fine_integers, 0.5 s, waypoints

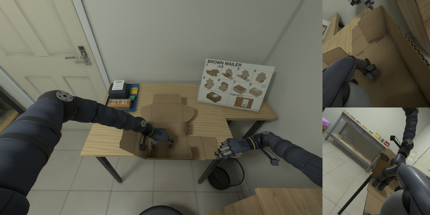R 404 -312 38, -6 53 -84, -11 84 54, 50, tips 15 14 124, 23 79 125, 6 80 125, -10 40 66, -21 39 59. L 475 -3 16, 0 -1 -100, -8 100 -1, 72, tips 16 -1 124, 24 -91 125, 7 -87 124, -10 -41 65, -21 -39 58. Base. Head 0 48. Camera 123 0 718, 67 0 -74, 0 -100 0
40413,-31160,3778,1946,-29803,-8703,5000,1521,1415,12415,2342,7877,12506,630,7951,12517,-980,3996,6592,-2116,3916,5936,47515,-345,1630,-1213,31346,-137,7237,1606,-129,12380,2410,-9063,12541,674,-8669,12442,-956,-4058,6480,-2091,-3938,5813,0,0,0,-16,8359

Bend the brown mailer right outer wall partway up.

40646,-28443,892,2035,-29708,-8614,5009,1526,1343,12489,2341,7892,12508,653,7985,12492,-987,3973,6637,-2104,3920,5917,47409,6,-180,-1216,31387,11,5763,1497,-578,12407,2326,-8950,12580,652,-8842,12535,-960,-4060,6498,-2062,-3941,5813,1,0,1,-40,8379
